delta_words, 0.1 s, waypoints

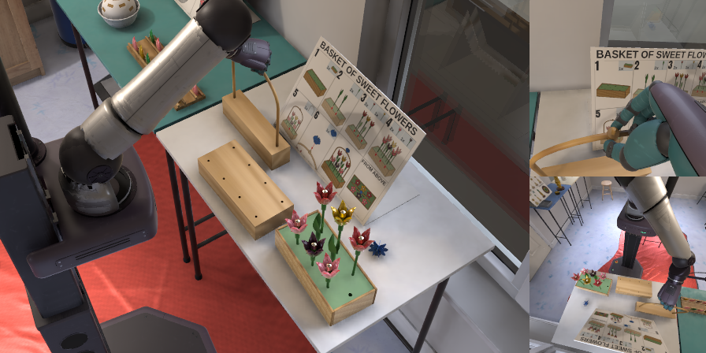R -27 1198 1330, -2 91 42, 100 0 5, 4, tips 15 33 125, 16 60 126, 6 44 72, -10 40 64, -21 39 58. Base. Camera 2284, 0 78 62, 100 0 0

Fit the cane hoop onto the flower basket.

R up 49 close 4t500505499i501495499m500500498r500500499l500500500 B499501500
